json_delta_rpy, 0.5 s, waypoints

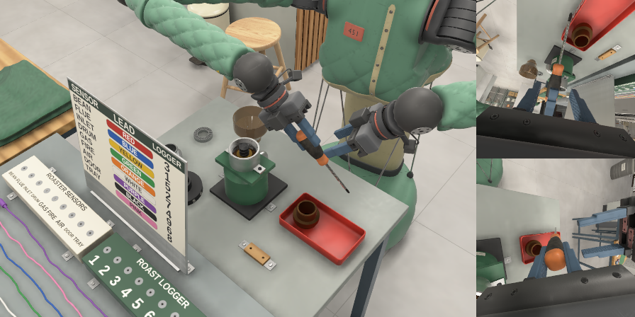R 631 62 216, -8 65 -75, -6 75 66, 28. L 625 123 240, 7 -71 -70, 99 10 0, 56. Camera 1343 394 989, -55 -42 -72, -56 83 -5

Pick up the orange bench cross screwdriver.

{"right": {"position": {"x": 34.6, "y": -54.5, "z": 87.1}, "rotation": {"roll": -28.9, "pitch": 7.8, "yaw": -39.8}, "grip": 0.00}, "left": {"position": {"x": -0.6, "y": 0.5, "z": 0.3}}}
